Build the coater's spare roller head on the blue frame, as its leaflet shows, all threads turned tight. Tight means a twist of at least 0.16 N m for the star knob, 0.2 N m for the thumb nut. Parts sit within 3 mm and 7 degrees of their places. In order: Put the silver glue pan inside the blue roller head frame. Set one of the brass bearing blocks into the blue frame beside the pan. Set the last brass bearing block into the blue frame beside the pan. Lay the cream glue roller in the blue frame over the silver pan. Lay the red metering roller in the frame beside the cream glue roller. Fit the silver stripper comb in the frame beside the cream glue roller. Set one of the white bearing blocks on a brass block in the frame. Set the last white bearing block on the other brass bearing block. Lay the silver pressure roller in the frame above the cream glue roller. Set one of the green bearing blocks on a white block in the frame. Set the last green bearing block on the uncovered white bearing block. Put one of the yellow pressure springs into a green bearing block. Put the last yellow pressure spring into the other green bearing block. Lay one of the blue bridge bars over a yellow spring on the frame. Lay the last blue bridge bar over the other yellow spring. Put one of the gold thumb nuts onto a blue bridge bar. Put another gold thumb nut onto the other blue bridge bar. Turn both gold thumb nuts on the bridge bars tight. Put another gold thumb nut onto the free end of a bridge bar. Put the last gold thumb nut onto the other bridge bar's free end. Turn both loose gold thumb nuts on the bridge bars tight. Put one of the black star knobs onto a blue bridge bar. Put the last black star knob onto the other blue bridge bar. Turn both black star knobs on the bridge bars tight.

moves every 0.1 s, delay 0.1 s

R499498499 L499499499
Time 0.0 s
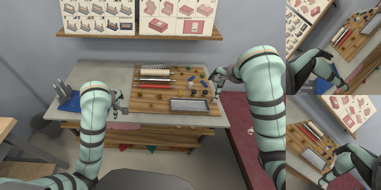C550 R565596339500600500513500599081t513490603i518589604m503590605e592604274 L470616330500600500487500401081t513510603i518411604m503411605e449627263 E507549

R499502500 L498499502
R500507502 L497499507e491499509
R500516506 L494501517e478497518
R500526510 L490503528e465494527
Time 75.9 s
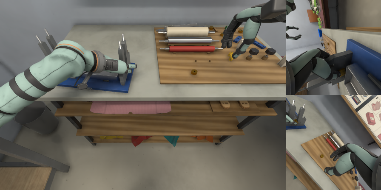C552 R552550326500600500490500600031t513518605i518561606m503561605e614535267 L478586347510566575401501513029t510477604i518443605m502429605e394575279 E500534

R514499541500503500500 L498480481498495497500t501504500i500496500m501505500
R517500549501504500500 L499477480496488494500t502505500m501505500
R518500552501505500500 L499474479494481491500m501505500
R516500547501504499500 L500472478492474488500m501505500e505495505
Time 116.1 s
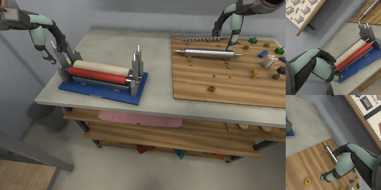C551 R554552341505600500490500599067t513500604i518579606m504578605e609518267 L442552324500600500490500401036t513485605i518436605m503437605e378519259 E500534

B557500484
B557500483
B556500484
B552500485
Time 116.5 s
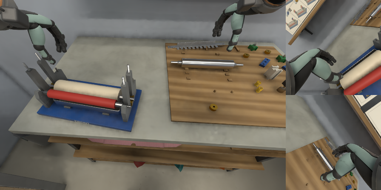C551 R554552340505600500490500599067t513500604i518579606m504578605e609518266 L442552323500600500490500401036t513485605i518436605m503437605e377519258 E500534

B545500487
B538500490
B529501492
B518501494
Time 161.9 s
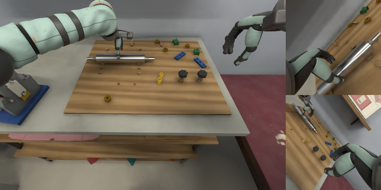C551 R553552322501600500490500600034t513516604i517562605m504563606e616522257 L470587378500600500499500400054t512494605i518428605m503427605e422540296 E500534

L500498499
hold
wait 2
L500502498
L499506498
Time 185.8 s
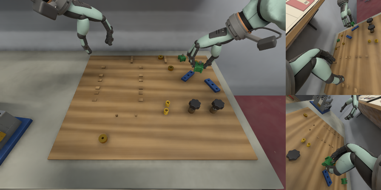C551 R538567334501600500406501535020t513523604i517554606m503556605e608539275 L466552333500600500429500429050t513492604i517429605m503429605e390524276 E500534

R457466497500509501500
R465472497500507501500
R476480498501505501500
R486488498501503501500 L501498499
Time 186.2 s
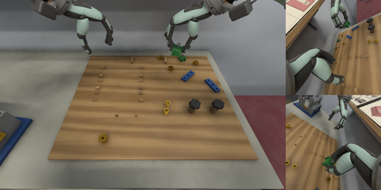C551 R519553333500600499412501547020t513523604i517554606m503556605e597530283 L466552333500600500429500429050t513492604i517429605m503429605e390524276 E500534

R494494499
R500497499
hold
hold
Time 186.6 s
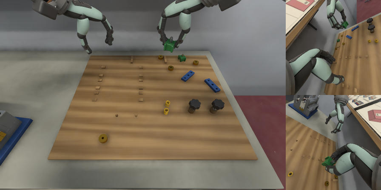C551 R515550333500600500413500550020t513523604i517554606m503556605e594528284 L466552333500600500429500429050t513492604i517429605m503429605e390524276 E500534

hold
hold
L500499499
R500498499
hold
L501499498
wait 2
B500500497
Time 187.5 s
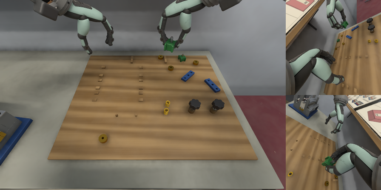C551 R515550333499600500413499550020t513523604i517554606m503556605e594528284 L466552333500600500429500429050t513492604i517429605m503429605e390524276 E500534

B500499487
B500497472
B500496459
L503498499 B500496447
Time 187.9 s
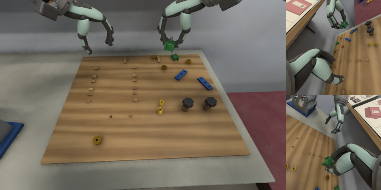C551 R515550333500600500413500550020t513523604i517554606m503556605e593528286 L467552333500600500429500429050t513492604i517429605m503429605e390524275 E500534

B499495438
B499494432
B499494429
B500494429
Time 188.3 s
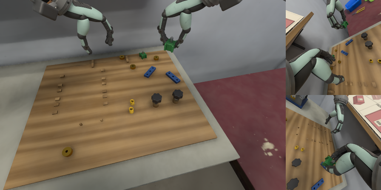C551 R515550333499600500413499550020t513523604i517554606m503556605e591528286 L466552333500600500429500429050t513492604i517429605m503429605e388524273 E500534

B500494432
B500494438
B499495447
B499497460
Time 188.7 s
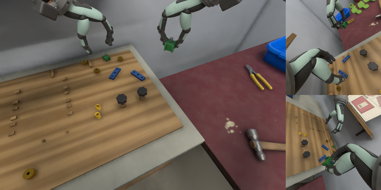C551 R515550333499600500413499550020t513523604i517554606m503556605e592528286 L466552333500600499429499429050t513492604i517429605m503429605e388524274 E500534

R498498498500500499500 B500498473
B500499486
hold
R499499499
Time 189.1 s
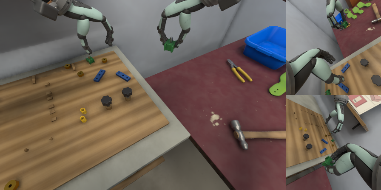C551 R515550333500600500413500550020t513523604i517554606m503556605e593528284 L466552333500600500429499429050t513492604i517429605m503429605e390524276 E500534

hold
hold
hold
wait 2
L499503499t500495500i500504500m500504500
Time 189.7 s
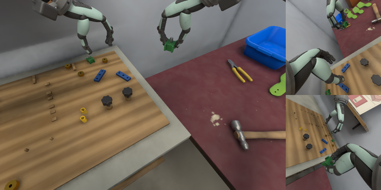C551 R515550333500600500413500550020t513523604i517554606m503556605e594528284 L466552333500600500429500429050t513492604i517429605m503429605e390524276 E500534

L497510500i500502500m500501500
L495520501t501489500i500506500m500503500
L492530503t500499500i500501500m501500500
L489540505t500493500i500506500m500503500
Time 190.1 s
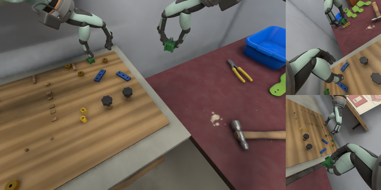C551 R515550333500600500413500550020t513523604i517554606m503556605e594528284 L465558334500600500429500429043t513487604i517432605m503431605e389527276 E500534

L487546507t499503500i501500500m500502500
L484542514
L481534522i500498500
L478523531501500500500t500502500
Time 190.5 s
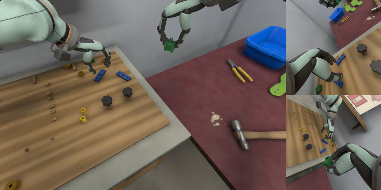C551 R515550333500600500413500550020t513523604i517554606m503556605e594528284 L459577338500600499429500429039t513486604i518435605m503434605e386536276 E500534

L476514538
L473507544
L471503549
L472502549
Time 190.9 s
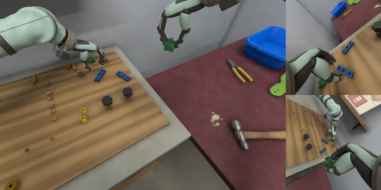C551 R515550333500600500413500550020t513523604i517554606m503556605e594528284 L449585355500600499429500429041t513487604i518434605m503434605e389544280 E500534

L474501545
L479501536
L484500527
L491500516
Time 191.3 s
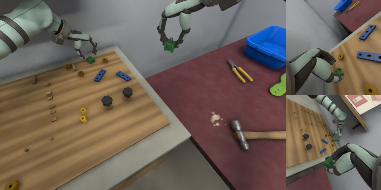C551 R515550333500600500413500550020t513523604i517554606m503556605e594528284 L437587375501600499429500430041t513487604i518434605m503434605e402548289 E500534

L496501507
L499500502
Rt501519494m501493498
hold
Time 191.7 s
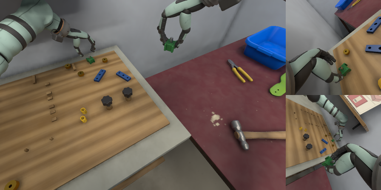C551 R515550333500600500413500550020t513523604i517554606m503556605e594528284 L434588380500600500429500429041t513487604i518434605m503434605e409549293 E500534

hold
L500498497
hold
L501499496
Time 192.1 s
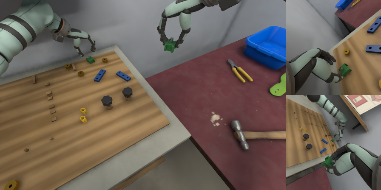C551 R515550333500600500413500550020t512522604i517554605m504555605e594528284 L434588380500600500429500429041t513487604i518434605m503434605e409549292 E500534

L503501494500499500500
L503506493
L502511495500499500500
L501513497
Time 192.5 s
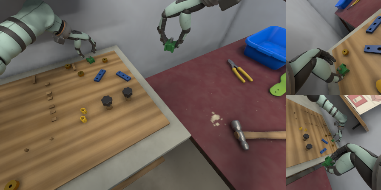C551 R515550333500600500413500550020t512522604i517554605m504555605e594528284 L435590379500600500430500429041t513487604i518434605m503434605e407550291 E500534

L501512498
L500507498
hold
Rt503520494
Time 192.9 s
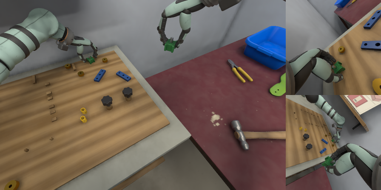C551 R515550333500600500413500550020t512522604i517554605m504555605e594528284 L435595379500600500430500428041t513487604i518434605m503434605e406553291 E500534

hold
hold
hold
hold
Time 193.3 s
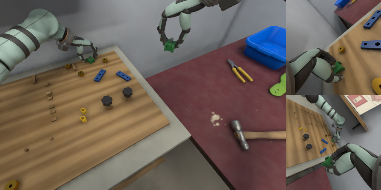C551 R515550333500600500413500550020t512522604i517554605m504555605e594528284 L435595379500600500430500428041t513487604i518434605m503434605e406553291 E500534

L501498497
hold
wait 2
Lt500495500i500505500m500505500
hold
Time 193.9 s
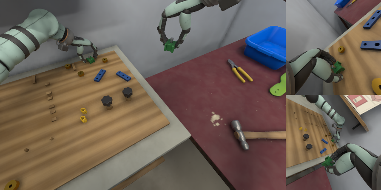C551 R515550333500600500413500550020t513522604i517554605m504555605e594528284 L435595379500600500430500428041t513487604i518434605m503434605e406553291 E500534

Li500505500m500505500
Lt500496500i500505500m500505500
Lt500496500i500505500m500505500
Li500505500m500505500
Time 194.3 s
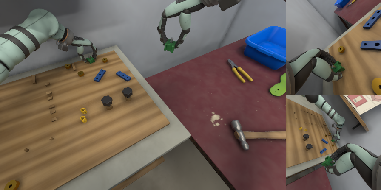C551 R515550333500600500413500550020t513522604i517554605m504555605e594528284 L435595379500600500430500428031t513483604i517439605m503439605e406553291 E500534

Lt500496500i500505500m500505500
Lt500496500i500505500m500505500
Lt500501500i500506500m500505500
Lt500493498i500504498m500501499
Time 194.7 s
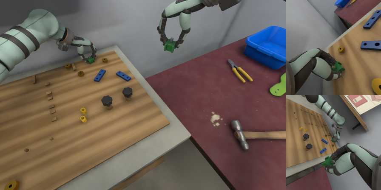C551 R515550333500600500413500550020t513522604i517554605m504555605e594528284 L435595379500600500430500428023t513480605i518445606m503445605e406553291 E500534

Lt501485496i500508497m500503498
Lt502477493i500510496m500504498
Lt502479494m500505498
Li499513496m500507498
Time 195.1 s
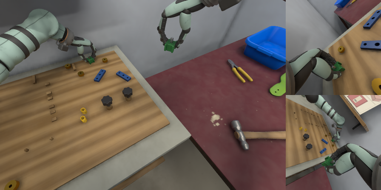C551 R515550333500600500413500550020t513522604i517554605m504555605e594528284 L435596379500600500430500428020t513479604i518446605m503445605e406553291 E500534

R500497499 L501496498
R500495500 L501494498
R501495506 L501489497e503493501
R501497516 L502483495
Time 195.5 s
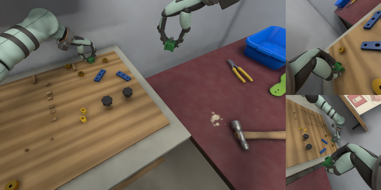C551 R515549333500600500413500550020t513522604i517554605m504555605e593528284 L435595379500600500430500428020t513478604i517446605m503446605e406552291 E500534

R501499530 L505482489
R502500544 L511484480
R502501549501501500500 L518488468
R502501548 L524492456
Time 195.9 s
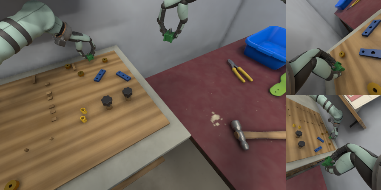C551 R516549347500600499413500549020t513522604i517554605m504555605e586529289 L437588374500600500430500428020t513478604i517446605m503446605e400548288 E500534

R502500539 L529493447
R501500526 L532493444
R501499514 L533490445499502500500e487486487
L533486449499506500500e493484491
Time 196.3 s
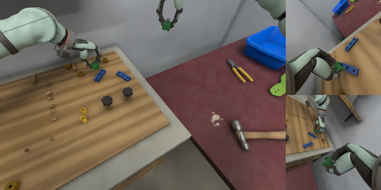C551 R516550364500600499413500550020t513522604i517554605m504555605e570530294 L450586353499600501431500428020t513478604i517446605m503446605e388543279 E500534

L532478456499513499500e499488497
R501499499 L531468464499520499500
L530458472499527500500
L529449478499533500500
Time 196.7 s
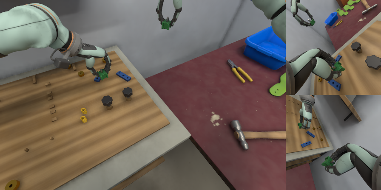C551 R516550366500600500413500550020t513522604i517554605m504555605e568530295 L463577334500600501419500442020t513478604i517446605m503446605e386536276 E500534

L527448482499534500500
L524454485500530500500
Rt504520493m500494497 L518464488500523500500
L512476492500515499500
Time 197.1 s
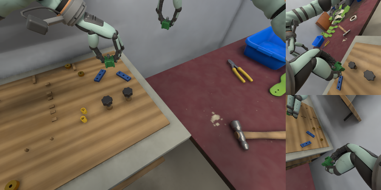C551 R516550366500600500414500550020t513522604i517554605m504555605e568530295 L474556326500600501401500485020t513478604i517446605m503446605e395531282 E500534

L506487495500508499500
hold
hold
Rt501520494
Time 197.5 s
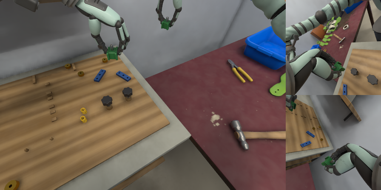C551 R516550366500600500414500550020t515522604i517554605m504554604e568530295 L477550324500600501400500500020t513478604i517446605m503446605e399529285 E500534

L501498499
hold
hold
R501499497
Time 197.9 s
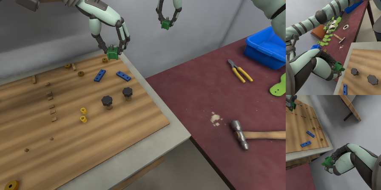C551 R516550366500600500414500550020t514522604i517554605m504554604e568530295 L478550324500600500400500500020t513478604i517446605m503446605e399529285 E500534

L500499500
hold
hold
Rt500521493m500495498
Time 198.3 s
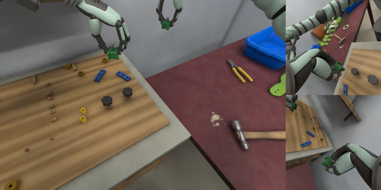C551 R516550366500600500414500550020t514522604i517554605m504554604e569530294 L477550325500600500400500500020t513478604i517446605m503446605e399529285 E500534

hold
B497504502
B492510506
L498497497500500500500 B486516511
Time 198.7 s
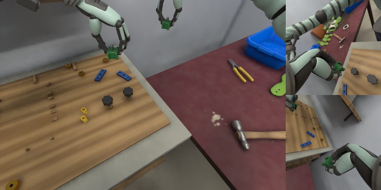C551 R516550366500600500414500550020t512522604i517554605m504555604e568530294 L477550324500600500400500500020t513478604i517446605m503446605e399529285 E500534

B480523516
L496498496 B475529520
B470535524
B466539527
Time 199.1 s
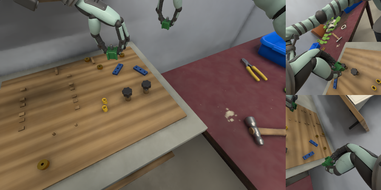C551 R516550366500600500414500550020t512522604i517554605m504555604e571530295 L477550324500600500400500500020t513478604i517446605m503446605e402529287 E500534

B462543530
B459546532
B457549534
B456551535
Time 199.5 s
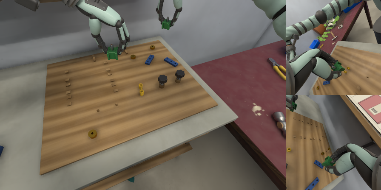C551 R516550366500600500414500550020t512522604i517554605m504555604e573530295 L477550324500600500400500500020t513478604i517446605m503446605e403529288 E500534

B455551535
B455551535
B456549535
B458547533
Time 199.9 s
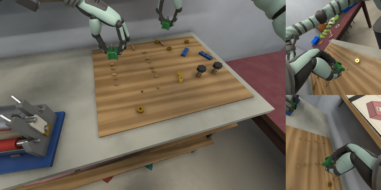C551 R516550366500600500414500550020t512522604i517554605m504555604e573530296 L478550324500600500400500500020t513478604i517446605m503446605e404529288 E500534

B460545531
B464541528
B468536525
B473531522
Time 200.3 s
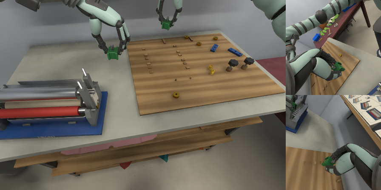C551 R517550366500600500414500550020t512522604i517554605m504555604e573530296 L478550325501600500400501500020t513478604i517446605m503446605e404529288 E500534

B478526518
B483520513
B489513509
B495506504
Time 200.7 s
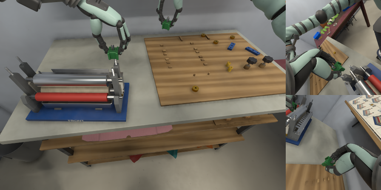C551 R517550366500600500414500550020t512522604i517554605m504555604e571530296 L478550325500600500400500500020t513478604i517446605m503446605e402529287 E500534

Rt503520493
Lt501480494m501507497
hold
hold
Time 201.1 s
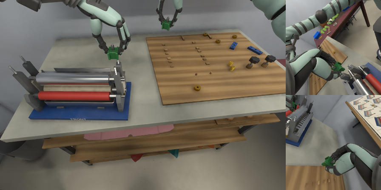C551 R516550366500600500414500550020t513522604i517554605m504555604e568530294 L478550325500600500400500500020t512478604i517446605m503446605e399529285 E500534

hold
hold
hold
L501503500
